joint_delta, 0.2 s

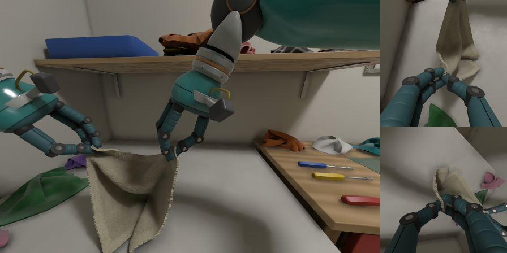R joints 83 39 -64 104 85 -71 -38, 423 50 969, 5 42 -90, -47 81 35, 0, tips 0 -8 146, 12 5 148, -12 4 147. L joints 116 90 -128 125 96 -21 46, 434 233 965, 38 -45 -81, -92 -7 -40, 0, tips 0 4 146, 12 -7 148, -12 -4 148. Torso joints 484. Base. Head 3 17. Camera 201 5 1085, 95 5 -30, 5 -100 0

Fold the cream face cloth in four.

R513503502502507487439500t500518490i500484492m500487493 L494512527482605462403500t500481490i500515493m500516492 E501500
